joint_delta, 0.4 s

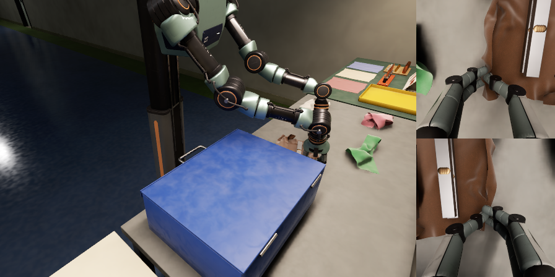R joints 31 -9 51 12 -73 1, 597 -81 847, 13 33 -94, 99 -2 13, 0, tips 0 -3 145, 12 2 145, -12 4 148. L joints 35 -9 44 9 -71 2, 614 82 848, 13 -29 -95, -99 -2 -13, 0, tips 0 4 146, 12 -4 147, -12 -6 147. Torso joints 849. Base. Camera 468 -963 1458, -29 79 -54, 94 35 0

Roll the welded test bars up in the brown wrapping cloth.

R501501495501503499500t500505496i500500499m500495496 L502500495501503499500t500493495i500504497m500505497 B500500500
